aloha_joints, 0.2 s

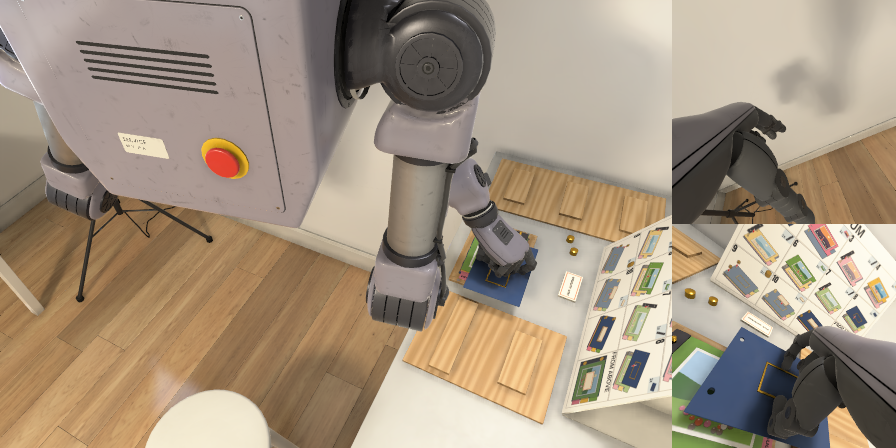R joints -11 -1 90 -36 -94 113, 287 -369 795, -1 -1 -100, -35 -94 1, 21, tips 15 22 109, 23 71 110, 5 45 62, -12 43 55, -28 40 51. L joints 0 21 100 19 -62 4, 487 386 893, 0 0 -100, -100 0 0, 96, tips 15 12 123, 26 -105 124, 5 -106 125, -16 -106 122, -40 -102 103. Torso joints 644. Base. Camera -405 -270 1619, 65 23 -73, 29 -96 -5
[-0.004, 0.367, 1.742, 0.329, -1.079, 0.070, 1.00, 0.015, 0.012, 0.123, 0.026, -0.105, 0.124, 0.005, -0.106, 0.125, -0.016, -0.106, 0.122, -0.040, -0.102, 0.103, -0.183, -0.024, 1.565, -0.630, -1.636, 1.968, 0.22, 0.015, 0.022, 0.109, 0.023, 0.071, 0.110, 0.005, 0.045, 0.062, -0.012, 0.043, 0.055, -0.028, 0.040, 0.051, 0.644, 0.000, 0.000, 0.000]

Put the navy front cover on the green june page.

[-0.005, 0.368, 1.742, 0.331, -1.079, 0.070, 1.00, 0.015, 0.012, 0.123, 0.026, -0.105, 0.124, 0.005, -0.106, 0.125, -0.016, -0.106, 0.122, -0.040, -0.102, 0.103, -0.088, -0.047, 1.450, -0.649, -1.611, 1.984, 0.06, 0.016, 0.034, 0.105, 0.022, 0.059, 0.105, 0.005, 0.045, 0.063, -0.012, 0.043, 0.055, -0.028, 0.040, 0.051, 0.644, 0.000, 0.000, 0.000]
